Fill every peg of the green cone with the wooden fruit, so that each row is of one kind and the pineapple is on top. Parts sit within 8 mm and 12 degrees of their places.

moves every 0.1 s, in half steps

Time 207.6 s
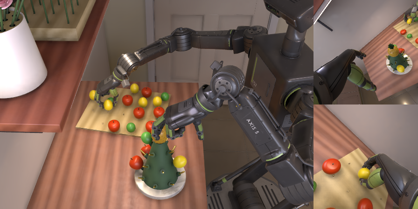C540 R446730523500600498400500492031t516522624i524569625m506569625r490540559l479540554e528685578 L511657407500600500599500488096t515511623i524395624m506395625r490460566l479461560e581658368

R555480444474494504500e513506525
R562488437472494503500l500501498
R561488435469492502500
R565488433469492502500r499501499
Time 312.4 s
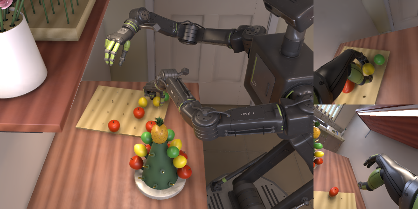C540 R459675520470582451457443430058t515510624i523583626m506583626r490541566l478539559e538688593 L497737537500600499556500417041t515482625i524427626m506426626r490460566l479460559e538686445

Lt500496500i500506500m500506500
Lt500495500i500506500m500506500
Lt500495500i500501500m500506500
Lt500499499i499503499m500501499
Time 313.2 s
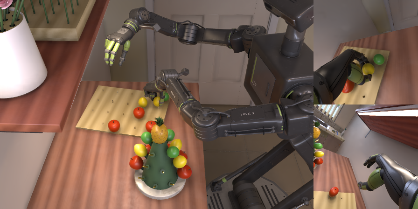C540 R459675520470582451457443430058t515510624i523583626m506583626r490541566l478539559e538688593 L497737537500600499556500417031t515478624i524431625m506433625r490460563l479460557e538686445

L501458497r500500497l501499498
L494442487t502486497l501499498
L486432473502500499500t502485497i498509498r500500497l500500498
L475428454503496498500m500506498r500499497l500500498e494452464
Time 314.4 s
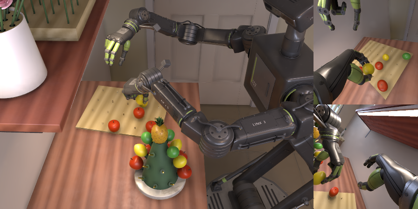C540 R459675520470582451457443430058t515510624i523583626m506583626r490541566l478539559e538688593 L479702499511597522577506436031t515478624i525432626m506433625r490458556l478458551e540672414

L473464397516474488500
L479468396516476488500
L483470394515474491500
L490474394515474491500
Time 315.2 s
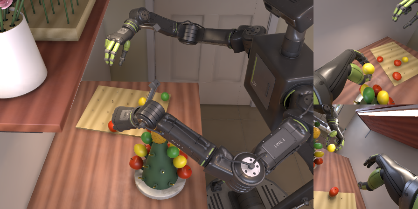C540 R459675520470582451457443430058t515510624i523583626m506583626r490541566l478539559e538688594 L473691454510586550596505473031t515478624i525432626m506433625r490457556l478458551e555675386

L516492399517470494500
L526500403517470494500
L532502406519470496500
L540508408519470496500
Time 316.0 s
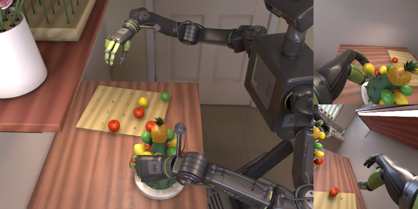C540 R459675520470582451457443430058t515510624i523583626m506583626r490541566l478539559e538688594 L489695415491571570599501513031t515478624i525432626m506433625r490457556l478458551e590679363

L566540458
L552544482
L539544502
L521536515
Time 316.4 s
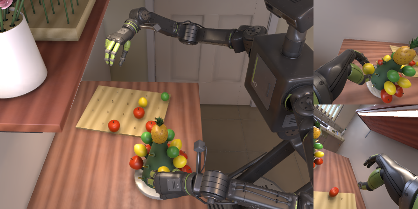C540 R459675520470582452457443430058t515510624i523583626m506583626r490541566l478539559e538688593 L501704410490571570599500513031t515478624i525432626m506433625r490457556l478458551e603679360

L507526519
L500512516
L501504509
hold
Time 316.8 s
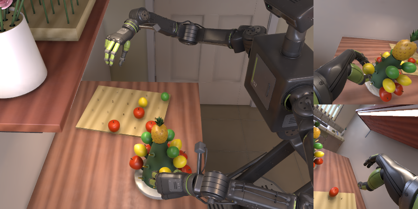C540 R459675520470582452457443430058t515510624i523583626m506583626r490541566l478539559e538688593 L501708413491571570599500513031t515478624i525432626m506433625r490457556l478458551e604680360

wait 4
L501496502
hold
hold
hold
L501504506
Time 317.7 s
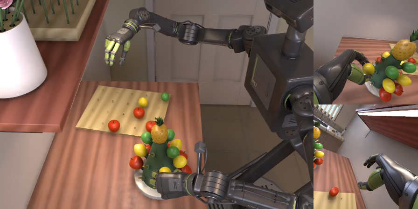C540 R459675520470582452457443430058t515510624i523583626m506583626r490541566l478539559e538688593 L501708413491571570599500513031t515478624i525432626m506433625r490457556l478458551e603680360

L499512510
L498514513
L499512514
L502510515
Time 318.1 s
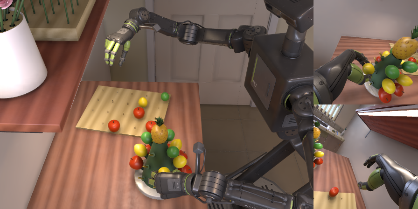C540 R459675520470582452457443430058t515510624i523583626m506583626r490541566l478539559e538688593 L501711415491571570599500513031t515478624i525432626m506433625r490457556l478458551e602681360

L501510513
L501510513
L499512514
L499512514
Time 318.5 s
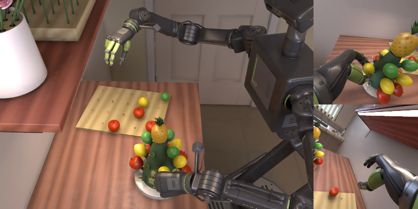C540 R459675520470582452457443430058t515510624i523583626m506583626r490541566l478539559e538688593 L500714418491571570599500513031t515478624i525432626m506433625r490457556l478458551e601682361

L501510513t503481496i498512497
L501506509
hold
hold
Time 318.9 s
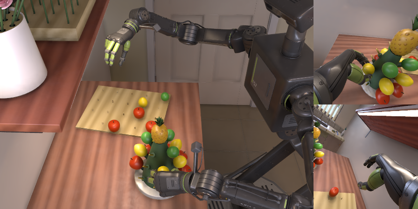C540 R459675520470582452457443430058t515510624i523583626m506583626r490541566l478539559e538688593 L500716420491571570599500513031t516478624i525432626m506433625r490457556l478458551e600683361

L503496501
Lt502486497i498509498m500504499
Lt501495499i499503499m500502499
L502496499t500501500i500499500m500499500
Lt500503500i500497500m500497500
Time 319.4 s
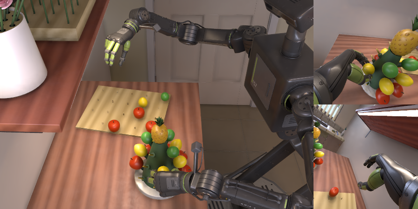C540 R459675520470582452457443430058t515510624i523583626m506583626r490541566l478539559e538688593 L500716419491571570599500513034t515480624i524430626m506432625r490457556l478458551e600683361

L502494499t500505500i500495500m500495500
L503494498t500516500i500482499m500482500r500500503l501502502
L504492495t500514500i500485500r500501503l501503504
L503484486t500508500r500502507l500501504
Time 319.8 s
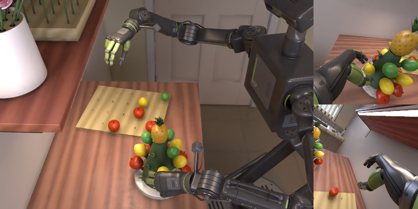C540 R459675520470582452457443430058t515510624i523583626m506583626r490541566l478539559e538688593 L500715418491571570599500513063t515493625i524414626m507415625r490458559l479460554e601682361

L503472477r500501504l500501503
L494458471i499500500
L481448472r500500502l500500502
L458442485498500501500l500500502
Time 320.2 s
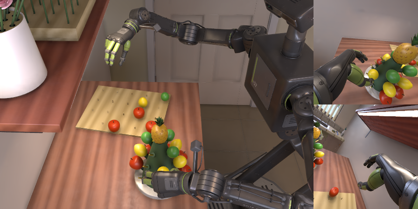C540 R459675520470582452457443430058t515510624i523583626m506583626r490541566l478539559e538688593 L497705412491571570599500513065t515493625i524413626m507414625r490459563l478460556e601681361

L437438500496498500500r500500502e433496517
L424440518493496500500r500500502l501500502e417488524
L418442531489492502500
L417448541485490502500r500500502
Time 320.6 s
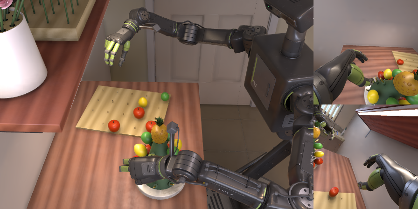C540 R459675520470582452457443430058t515510624i523583626m506583626r490541566l478539559e538688593 L480693416488575565599501517065t515493625i523413626m506414625r490459565l479460558e584679366

L419454548483490503500r500501501l500500501
L420460557481492504500
L424470564480492502500
L427476572479492503500
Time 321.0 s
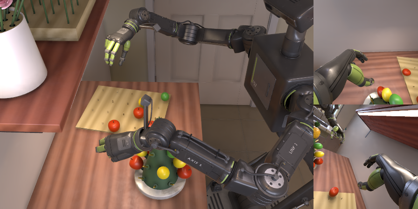C540 R459675520470582452457443430058t515510624i523583626m506583626r490541566l478539559e538688593 L463686428484583553597505522065t515493625i523413626m506414625r490460566l479461559e564673377

L431484579476494503500
L439494585476498503500e428468586
L445502591474498504500e435470590
L455512592473500505500e444478592
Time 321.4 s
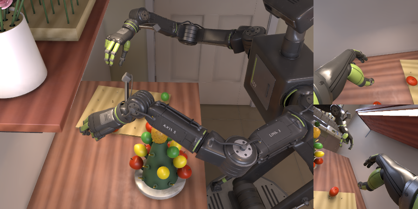C540 R459674520470582452457443430058t515510624i523583626m506583626r490541566l478539559e538688593 L449686446481591537597511523065t515493625i523413626m506414625r490460566l479461559e549667395

L466518595472502508500e453482589
L476532596469504507500
L487534594469506507500
L497544593471506506500
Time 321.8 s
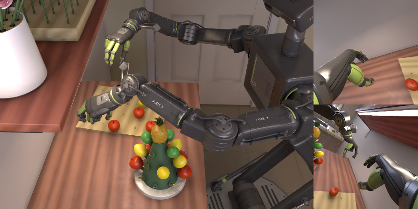C540 R459675520470582451457443430058t515510624i523583626m506583626r490541566l478539559e538688594 L443693466478596516597519516065t515493625i523413626m506414625r490460566l479461559e540664414

L504550588472506508500
L510554587474506507500
L516558581478506506500e490516569
L524564579486504504500e493524562
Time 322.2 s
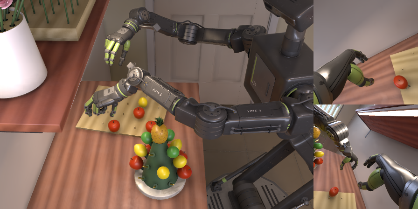C540 R459675520470582451457443430058t515510624i523583626m506583626r490541566l478539559e538688594 L445705484474597499596526508065t515493625i523413626m506414625r490460566l479461559e536667429

L528566570e495528554
L528564558498500501500
L526560547
L522552536
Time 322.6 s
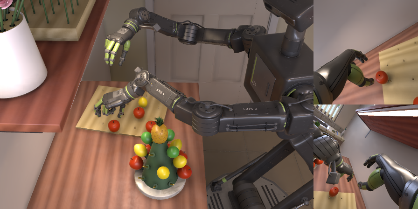C540 R459675520470582451457443430058t515510624i523583626m506583626r490541566l478539559e538688593 L450719497474596498596526507065t515493625i523413626m506414625r490460566l479461559e536673439

L519548524
L512536512
L508526505
L504516500e502522508
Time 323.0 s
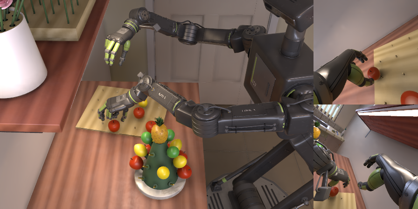C540 R459675520470582451457443430058t515510624i523583626m506583626r490541566l478539559e538688593 L452727500474596498596526507065t515493625i523413626m506414625r490460566l479461559e536678441

L503506498e503522505
hold
hold
hold
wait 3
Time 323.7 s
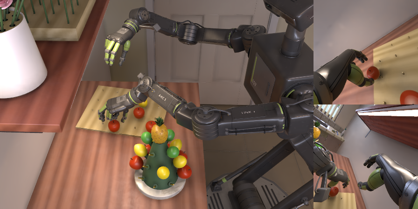C540 R459675520470582451457443430058t515510624i523583626m506583626r490541566l478539559e538688594 L452728500474596498596526507065t515493625i523413626m506414625r490460566l479461559e537681441

L505498497
hold
hold
hold
L502510496t500496500i500504500m500505500
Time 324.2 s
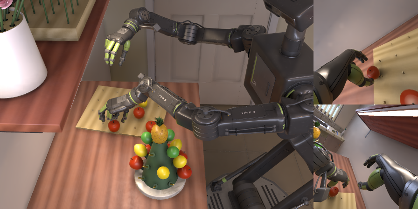C540 R459675520470582451457443430058t515510624i523583626m506583626r490541566l478539559e538688594 L452728499474596498596526507065t515493625i523413626m506414625r490460566l479461559e537681441

L504524495
L505532497t500496500m500505500
L503528498t500496500i500504500m500505500
L503522498t499496500i500504500m500505500
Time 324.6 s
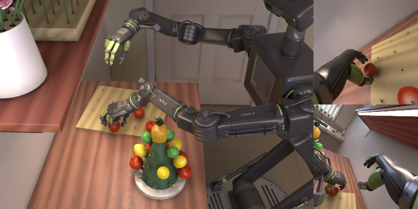C540 R459675520470582451457443430058t515510624i523583626m506583626r490541566l478539559e538688594 L452734499474597498596526507055t516489625i523418626m506419625r490460566l479461559e537685442

L503514498t499496500i500504500m500505500
Lt500496500i500505500m500505500
L502500499t500496500i500505500m500505500
Lt500496500i500506500m500505500
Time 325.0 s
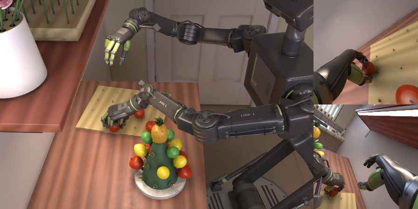C540 R459675520470582451457443430058t515510624i523583626m506583626r490541566l478539559e538688594 L452737499474596498596526507044t515484625i523424626m506426625r490460566l479461559e538686442

L503498498t500496500i500506500m500505500
Lt500499500i500502500m500501500
L503494498t501491499i500504499m500503499r500500499l500500499
L503480498t501484497i499507498m500505498r500500497l500500497
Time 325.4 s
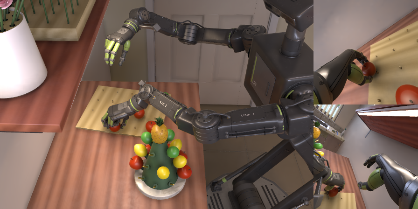C540 R459675520470582451457443430058t515510624i523583626m506583626r490541566l478539559e538688594 L452736499474596498596526507042t515484625i524426626m506428625r490460566l479461559e538686442

L502460496t502479496i499509498m500508497l501500497
L503442493t501481496r500500497
L507428489t502480496i499511498m500509498r500500497l501499498e494462483
L513418476502502496500l500500498e494452464
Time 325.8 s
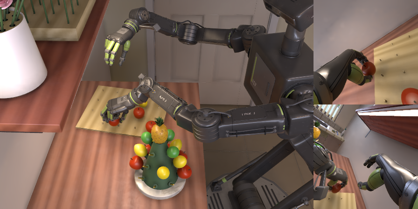C540 R459675520470582451457443430058t515510624i523583626m506583626r490541566l478539559e538688594 L453726498474596498596526507039t515482624i524426625m506428625r491460562l479460556e537680439

L518414461507506491500r500500497l500500498e496452446
L520418444511510484500r500500497l500500498
L520428432517512478500
L520444420520514474500r500499498l500499498
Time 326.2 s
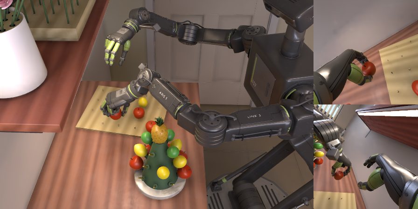C540 R459675520470582451457443430058t515510624i523583626m506583626r490541566l478539559e538688593 L457709488484598507599516503039t515482624i524427625m507429625r491460559l479460553e537672424

L522458412520514474500
L519472404518514475500
L519484400519512477500r499499499l500499499
L518496394517510478500e526512438
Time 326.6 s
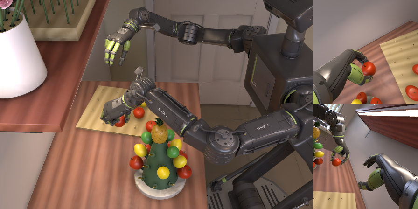C540 R459675520470582451457443430058t515510624i523583626m506583626r490541566l478539559e538688593 L462703469504598522600498494039t515482624i524427625m507429625r490459557l479459552e542672407

L518506394515510479500e527508444
L515518397516510481500r500499499
L513526397516510481500
L512534399516508481500
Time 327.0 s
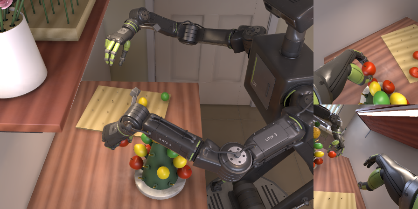C540 R459675520470582451457443430058t515510624i523583626m506583626r490541566l478539559e538688594 L465707446520592533598484485039t515482624i524427625m507429625r490458556l478458551e548675396

L512538407515508482500
L512542416513508483500
L511542426512508486500
L513540443512506488500
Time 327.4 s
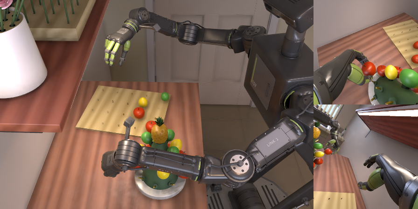C540 R459675520470582452457443430058t515510624i523583626m506583626r490541566l478539559e538688594 L468715428534585541594474477039t515482624i524427625m507429625r490458556l478458551e549680395

L515538458508504490500
L516530481
L519522496501500497500
L514512501
